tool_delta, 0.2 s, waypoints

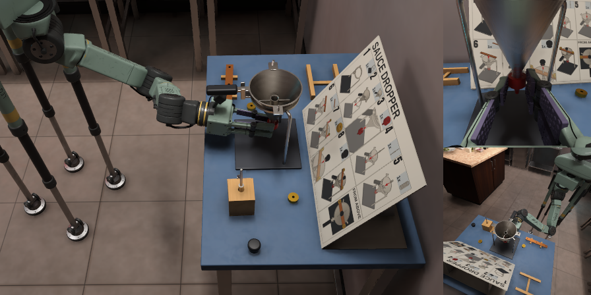R 91 897 766, 99 12 -13, -13 -1 -99, 27. Base. Camera 1859, -2 79 61, 100 3 0

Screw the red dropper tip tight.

R499504500529499497493 B500500500
